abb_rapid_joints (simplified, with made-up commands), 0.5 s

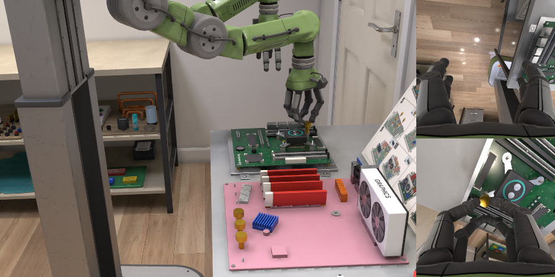R joints -35 26 21 45 144 109 -34, 522 109 69, 3 1 -100, -83 -56 -3, 15, tips 18 -16 146, 18 14 146, -18 6 145, -18 -4 146. L joints 24 -15 58 73 65 -154 139, 435 356 169, 0 0 -100, 13 -99 0, 126, tips 18 74 147, 18 -74 147, -18 -74 147, -18 74 147. Torso joints 787. Base. Camera 368 -1186 588, -8 91 -41, 100 7 -4
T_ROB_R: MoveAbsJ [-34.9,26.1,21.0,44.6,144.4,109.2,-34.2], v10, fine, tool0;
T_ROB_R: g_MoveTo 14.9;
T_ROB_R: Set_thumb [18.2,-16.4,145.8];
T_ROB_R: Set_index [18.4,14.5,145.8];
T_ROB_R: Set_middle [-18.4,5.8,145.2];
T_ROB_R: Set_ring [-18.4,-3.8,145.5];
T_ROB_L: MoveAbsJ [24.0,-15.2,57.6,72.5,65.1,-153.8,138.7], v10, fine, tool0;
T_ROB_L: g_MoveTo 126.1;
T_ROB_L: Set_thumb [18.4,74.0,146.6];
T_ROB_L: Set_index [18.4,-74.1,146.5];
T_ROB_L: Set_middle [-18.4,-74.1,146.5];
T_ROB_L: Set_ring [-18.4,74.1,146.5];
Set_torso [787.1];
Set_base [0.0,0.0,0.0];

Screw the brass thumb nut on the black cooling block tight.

T_ROB_R: MoveAbsJ [-34.4,34.4,11.8,43.7,143.8,106.8,33.4], v80, fine, tool0;
T_ROB_R: g_MoveTo 0.2;
T_ROB_R: Set_thumb [18.6,6.7,134.3];
T_ROB_R: Set_index [18.4,-20.1,125.8];
T_ROB_R: Set_middle [-18.4,-25.7,124.2];
T_ROB_R: Set_ring [-18.4,28.8,123.0];
T_ROB_L: MoveAbsJ [24.0,-15.0,57.5,72.4,65.0,-153.8,138.7], v10, fine, tool0;
Set_base [0.1,0.1,0.0];
